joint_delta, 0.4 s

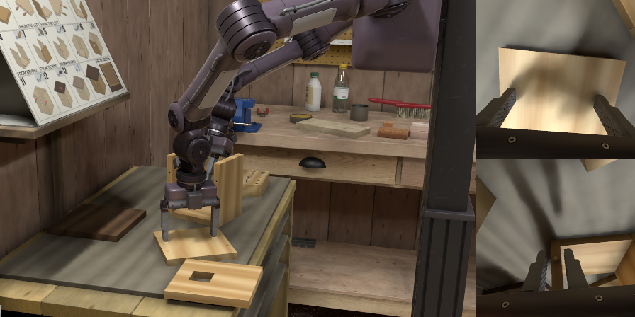R joints 53 30 -82 69 -46 -5 42, 531 -66 78, 13 45 -89, -96 27 0, 22. L joints 73 40 -120 80 -44 -6 74, 464 241 41, 4 -5 -100, -84 -54 0, 103. Torso joints 920. Base. Camera 18 1569 595, 24 -94 -26, -97 -25 2

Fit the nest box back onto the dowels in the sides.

R500499500499499500500500 L474522492616497398591501
